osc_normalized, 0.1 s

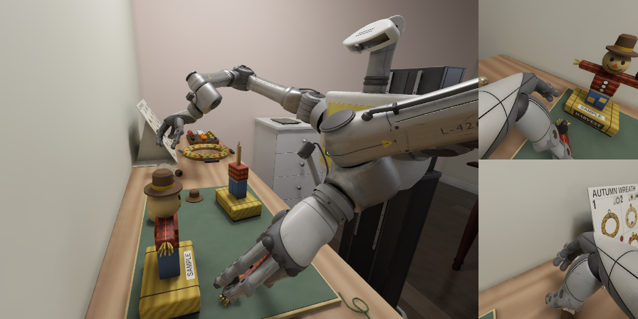R 657 -305 938, 39 33 -86, 64 -76 0, 50, tips 13 18 134, 26 84 136, 7 83 136, -11 43 71. L 553 274 889, 46 -48 -75, -72 -70 1, 104, tips 9 10 133, 25 -112 135, 7 -111 135, -11 -44 71. Base. Camera 665 553 1156, -31 -90 -31, -95 31 3

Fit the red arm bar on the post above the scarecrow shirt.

[0.000, 0.000, 0.000, 0.000, 0.000, 0.000, 0.04, 0.000, 0.000, 0.000, 0.000, 0.000, 0.000, 0.000, 0.000, 0.000, 0.000, 0.000, 0.000, -0.006, -0.001, 0.001, 0.004, 0.006, 0.021, -0.95, -0.001, -0.011, 0.003, -0.001, 0.008, 0.004, 0.000, 0.008, 0.000, 0.000, 0.000, 0.000, 0.000, 0.000, 0.000]
